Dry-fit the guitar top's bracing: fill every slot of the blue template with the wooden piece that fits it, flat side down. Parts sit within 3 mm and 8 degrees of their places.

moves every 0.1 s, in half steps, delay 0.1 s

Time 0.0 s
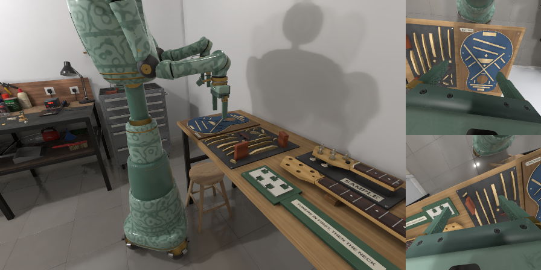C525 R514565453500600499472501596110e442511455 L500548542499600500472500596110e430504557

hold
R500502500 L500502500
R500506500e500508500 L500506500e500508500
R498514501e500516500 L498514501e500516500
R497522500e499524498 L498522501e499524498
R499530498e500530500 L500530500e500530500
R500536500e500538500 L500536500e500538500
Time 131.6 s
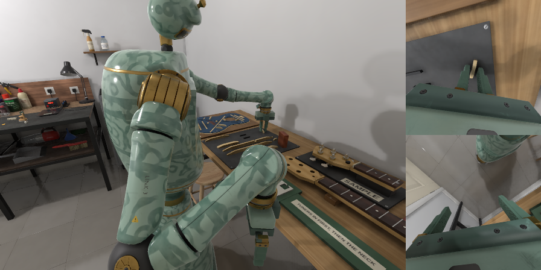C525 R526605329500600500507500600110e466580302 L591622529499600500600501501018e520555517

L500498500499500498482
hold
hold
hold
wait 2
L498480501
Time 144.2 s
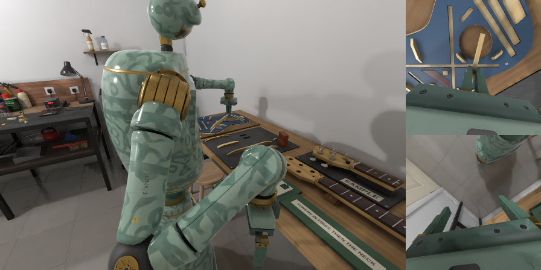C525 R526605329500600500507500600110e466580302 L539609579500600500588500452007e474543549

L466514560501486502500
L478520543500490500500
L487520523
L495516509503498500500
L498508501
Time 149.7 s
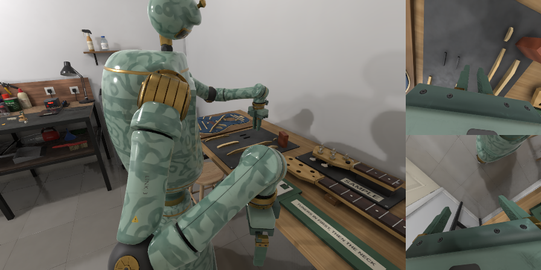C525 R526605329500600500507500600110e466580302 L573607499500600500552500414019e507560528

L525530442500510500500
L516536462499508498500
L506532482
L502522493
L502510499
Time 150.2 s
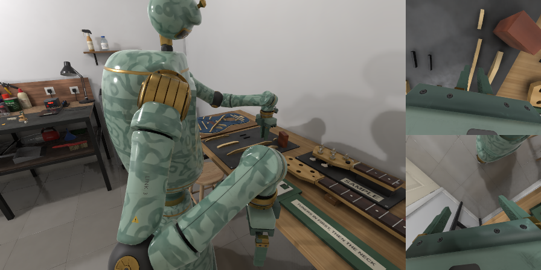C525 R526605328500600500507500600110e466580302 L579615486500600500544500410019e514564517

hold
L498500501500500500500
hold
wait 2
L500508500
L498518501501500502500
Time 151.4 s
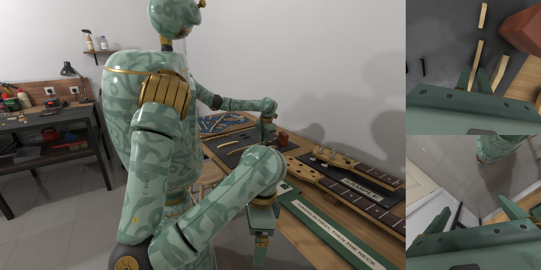C525 R526605329500600500507500600110e466580302 L579622486499600501544501410019e513568514

hold
L500500500500500500481
hold
hold
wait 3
L498480501499500498500
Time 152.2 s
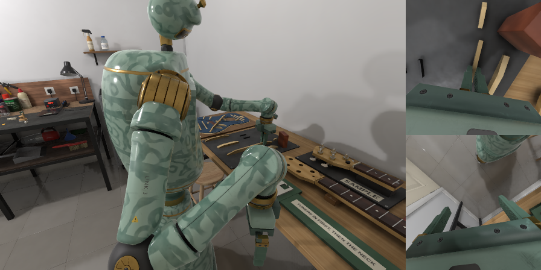C525 R526605329500600500507500600110e466580302 L579623486499600500544501410007e513568514

L495460504499496498500
L487444516499488498500
L475442530500480500500
L464456544500470500500
L457476552500464503500
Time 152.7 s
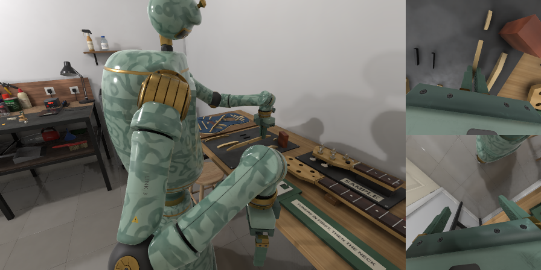C525 R526605328500600500507500600110e466580302 L576613489501600500551500414007e511564520

L454492557500462503500
L454498557498462501500
L454500557498460501500
L454498557500460500500
L454498557501462502500
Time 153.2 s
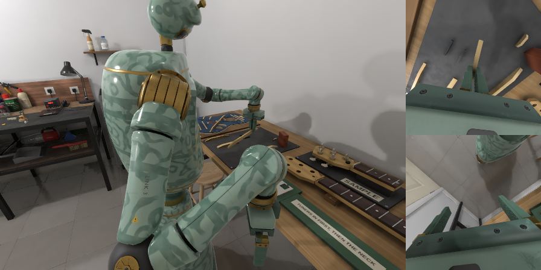C525 R526605329500600500507500600110e466580302 L565610503500600500577499436007e499559533

L452500556501462502500
L454500555498462501500
L455500556498460501500
L454500557500460500500
L454500557500462500500
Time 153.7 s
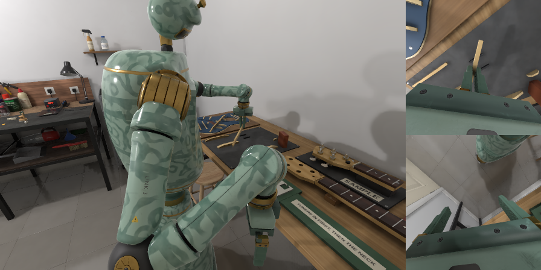C525 R526605329500600500507500600110e466580302 L553609518500600500594500467007e485553543

L454500555501462502500
L454500555500462503500
L454500555498462501500
L454500557500462500500
L454498557500462500500
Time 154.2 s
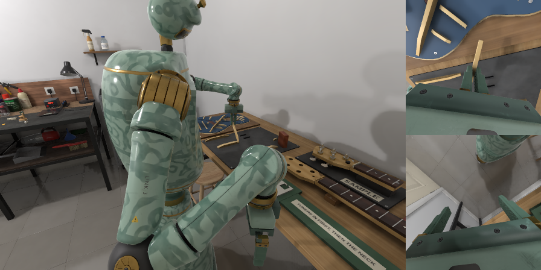C525 R526605329500600500507500600110e466580302 L541610532500600500600500501007e472542550

L454498557500462500500
L455500556500462500500
L454500555501460502500
L452500556501460502500
L452500556500462500500
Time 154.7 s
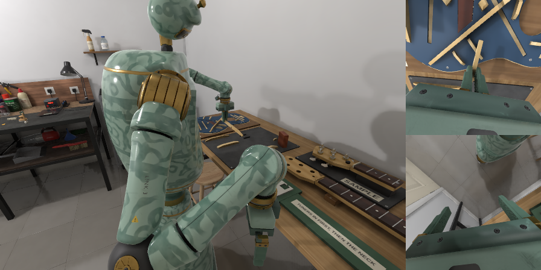C525 R526605329500600500507500600110e466580302 L530609547500600500593500536007e463526553

L455498556500462500500
L454498557500462500500
L454500555498462501500
L454500555500462500500
L454500555500462500500
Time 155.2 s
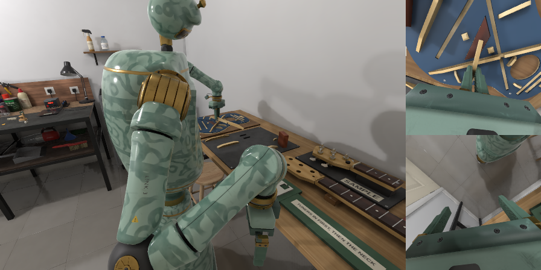C525 R526605329500600500507500600110e466580302 L518609562500600500575500566007e459513552

L455500556500462500500
L455498556500462500500
L454500555501462502500
L459502551501464502500
L465506543500470500500
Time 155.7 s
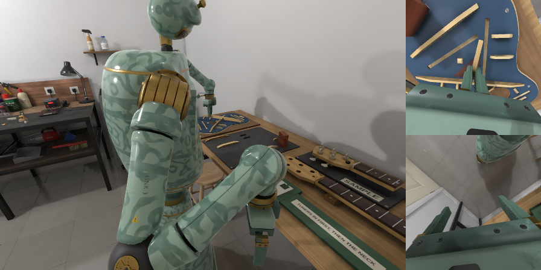C525 R526605329500600500507500600110e466580302 L506609577500600500548500588007e457508551

L472510535500476500500
L477514526500482500500
L487516516500488500500
L493516508
hold
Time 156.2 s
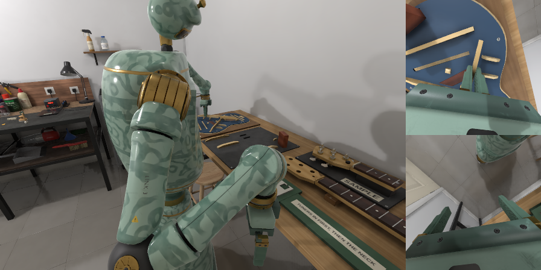C525 R526605329500600500507500600110e466580302 L499613585500600500529500596007e457510551

hold
hold
L499500498500498500500
hold
L500500500500500500500
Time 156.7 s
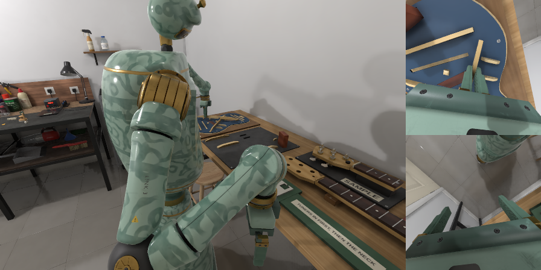C525 R526605329500600500507500600110e466580302 L499614586500600500528500596007e457510552

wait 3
L506500501
L511502501502502499500
L510504500
L503506500
L500510500
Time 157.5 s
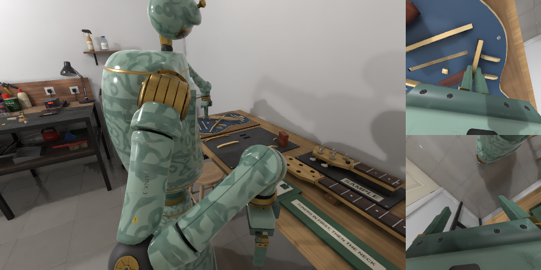C525 R526605329500600500507500600110e466580302 L500614586500600501529499596007e457512552

L500512500
L500514500
L500512500
hold
L500502500
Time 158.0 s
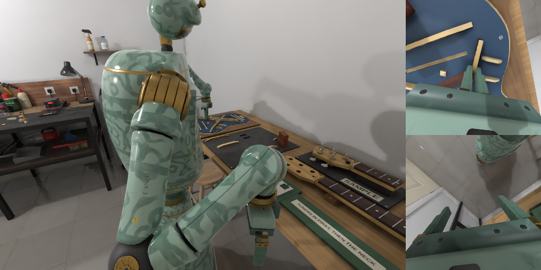C525 R526605329500600500507500600110e466580302 L500618586500600501529499596007e458514552

hold
hold
L497502500
L497506500
L500508500
L500508500
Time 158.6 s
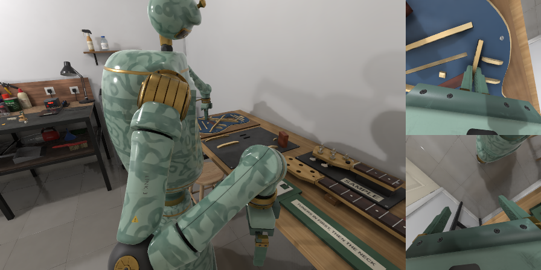C525 R526605329500600500507500600110e466580302 L500619586501600501529499596007e458515552

L500506500
hold
hold
L500500500500500500510
L500500500500500500506
hold
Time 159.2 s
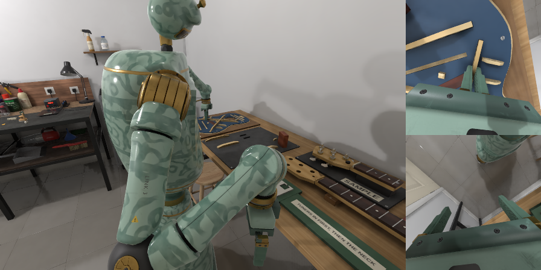C525 R526605329500600500507500600110e466580302 L500620586501600501529499596014e458516552

hold
L499488498
L499470498498500501500
L503450498
L509436493498498501500
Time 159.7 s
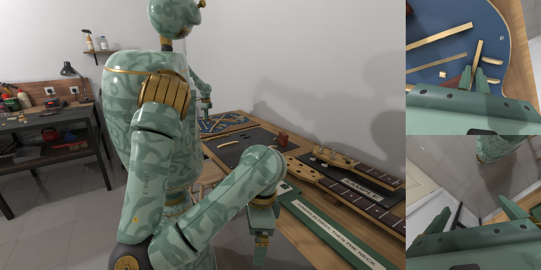C525 R526605329500600500507500600110e466580302 L500617586500600500529500596013e458514552

L529442472500490500500
L552468443500482500500
L569490420500476500506
L570498411498474501500
L562498405500472500500
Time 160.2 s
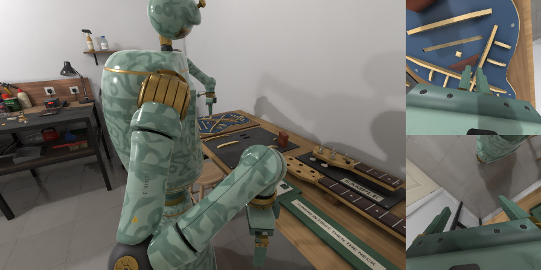C525 R526605328500600500507500600110e466580302 L510607575500600500518500598014e458507551

L553498399500470500500
L540500394499470498500e515518503
L530500389499468498500
L515500388499468498500
L503498385500470500500
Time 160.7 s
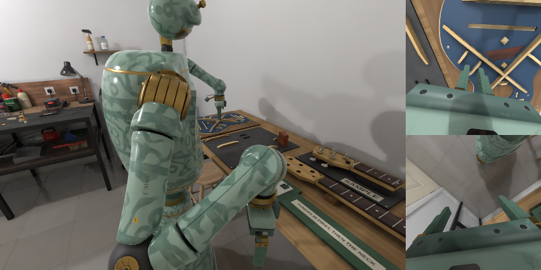C525 R526605329500600500507500600110e466580302 L523607549500600501492499600019e462512552

L491500387498470501500
L480504388497470500500
L475510398497474500500
L470520411500478500500
L474528432500484500500
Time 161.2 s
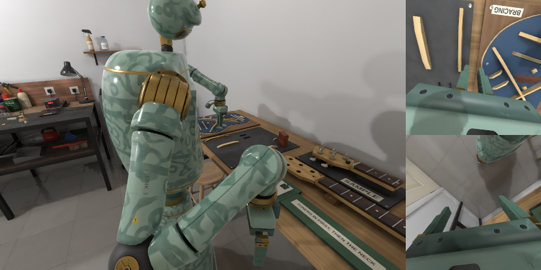C525 R526605329500600500507500600110e466580302 L520607520500600500467500594019e463523553

L482536455498488501500
L490534475
L494526489
L498514497
hold
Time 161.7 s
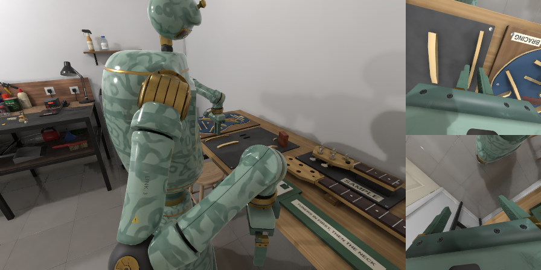C525 R526605329500600500507500600110e466580302 L516615509499600500459500591019e462538551

hold
hold
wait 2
L501508502
L504518505502500499500
L502526503
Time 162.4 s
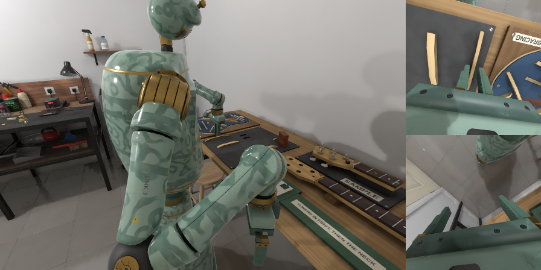C525 R526605329500600500507500600110e466580302 L516617509499600500459500591019e461539551

L502526499
L500518500
L500510500
hold
hold
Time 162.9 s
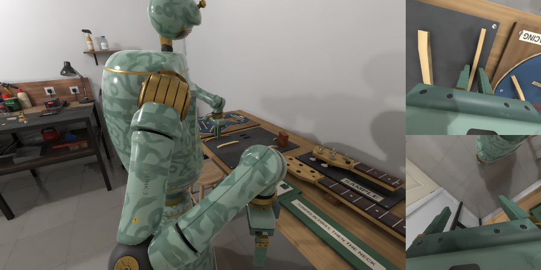C525 R526605329500600500507500600110e466580302 L516622509500600501459499591019e461544550

hold
L500500500499500498481
hold
hold
hold
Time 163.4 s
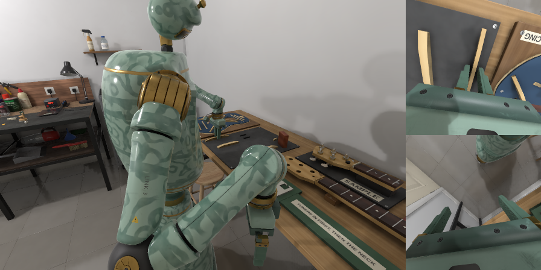C525 R526605329500600500507500600110e466580302 L516622509501600500459500591019e461544550

hold
hold
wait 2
L498480501
L498460504501502502500
L496442511501512502500
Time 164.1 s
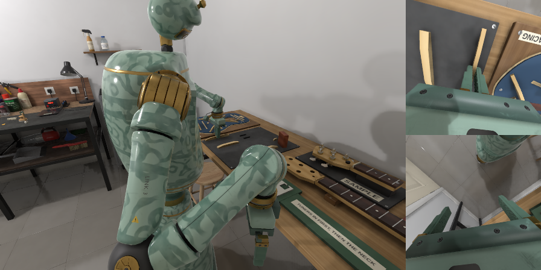C525 R526605329500600500507500600110e466580302 L516620510501600500459500591007e461542550

L491440520498522501500
L487456531498530501500
L484476538498534501500
L486492540500536500500
L484496541500538500500
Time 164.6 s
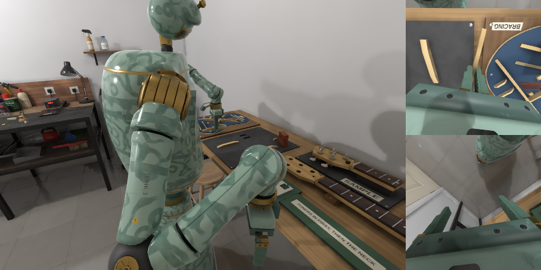C525 R526605329500600500507500600110e466580302 L514609517500600500481500598007e463519553

L484498541500538500500
L484498541500536500500
L484500541500536500500
L484500541500538500500
L484500541500538500500
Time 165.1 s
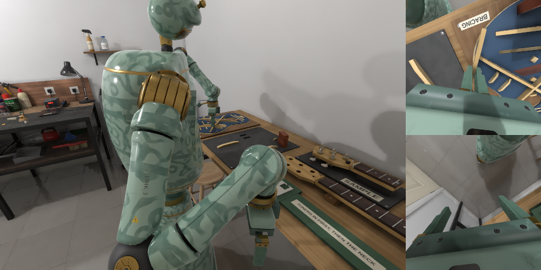C525 R526605329500600500507500600110e466580302 L510609527500600500515500599007e463505551

L486500540500538500500
L486500540502538499500
L484500538500538500500
L484498541500538500500
L484500541500538500500
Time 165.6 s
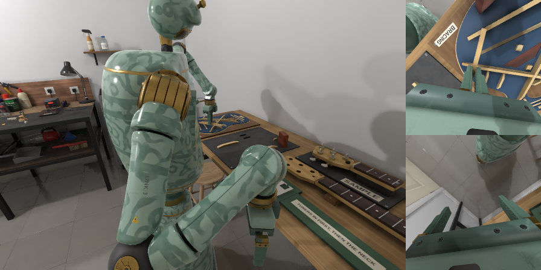C525 R526605329500600500507500600110e466580302 L506609538500600500547500588007e462498549

L484500541500538500500
L486500540500538500500
L484498538502538499500
L484500538502538499500
L484500541500538500500
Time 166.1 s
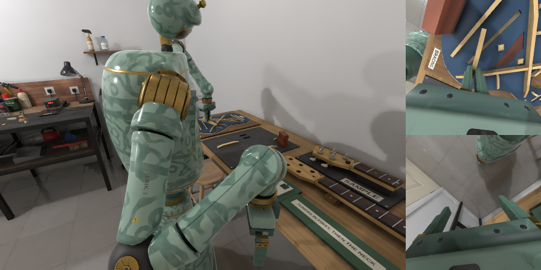C525 R526605329500600500507500600110e466580302 L502609548500600500574500567007e460495548

L484500541500538500500
L486500540500538500500
L486500540501538502500
L486506537501534502500
L488512533500530500500
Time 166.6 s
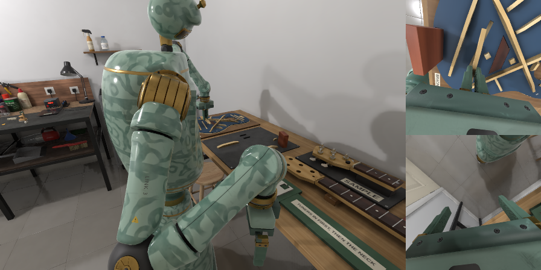C525 R526605329500600500507500600110e466580302 L498609559500600500592500539007e456496548

L489524524500524500500
L492530519502518499500
L495528509502510499500
L498518504
L500510500
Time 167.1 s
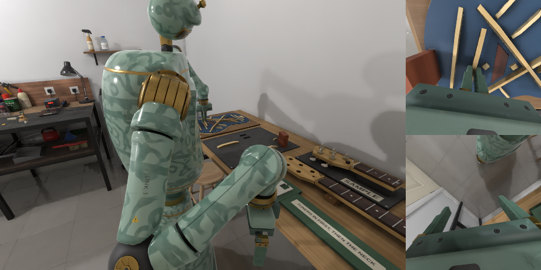C525 R526605329500600500507500600110e466580302 L496616564500600500597500523007e456502550

L500502500500500500500
hold
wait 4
L501502494
L501504492
L501508494
